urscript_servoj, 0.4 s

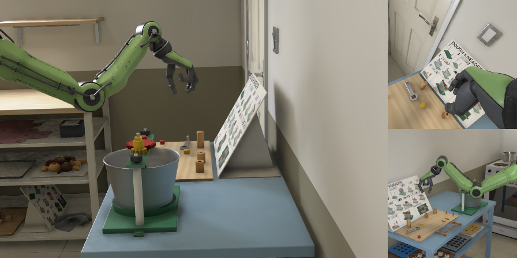R joints 53 11 82 -99 11, 677 -269 245, -1 0 -100, 95 -31 -1, 29, tips 15 26 124, 23 70 125, 6 70 125, -10 40 66. Torso joints 697. Base. Camera -380 -1815 571, 56 79 -24, 81 -59 -3
servoj([0.9186, 0.1991, 1.4320, -1.7297, 0.1923])
rq_move(177)
set_thumb([0.015, 0.026, 0.124])
set_index([0.023, 0.070, 0.125])
set_middle([0.006, 0.070, 0.125])
set_ring([-0.010, 0.040, 0.066])
set_torso([0.697])
set_base([0.000, 0.000, 0.0000])

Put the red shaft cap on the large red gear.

servoj([0.9435, 0.0253, 1.3147, -1.6212, 0.0270])
rq_move(174)
set_thumb([0.015, 0.024, 0.124])
set_middle([0.006, 0.069, 0.125])
set_ring([-0.010, 0.041, 0.066])
set_base([0.000, 0.000, -0.0001])
